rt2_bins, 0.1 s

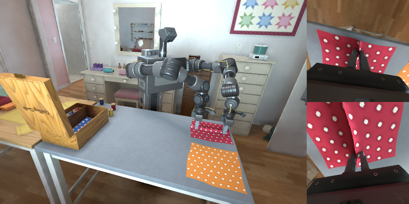R 498 20 13, 1 0 -100, 72 -70 0, 14. L 621 146 13, 0 0 -100, 71 -70 0, 10. Base. Camera 1104 -668 590, -79 45 -42, 48 88 3

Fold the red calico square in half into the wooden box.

0 128 128 128 128 128 128 235 128 128 128 128 128 128 237 128 128 128
